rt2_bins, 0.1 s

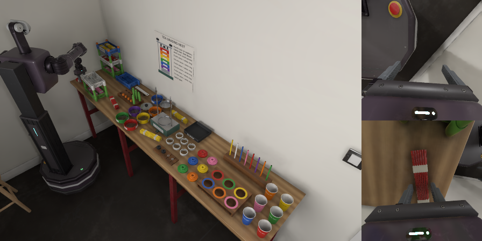R 544 4 816, 0 0 -100, -95 32 0, 46. L 74 294 393, 0 0 -100, 0 100 0, 110. Base. Camera -1234 -1417 2101, 73 18 -66, 24 -97 0

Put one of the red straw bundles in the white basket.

0 128 128 127 128 128 128 148 128 128 128 128 128 128 0 128 128 128
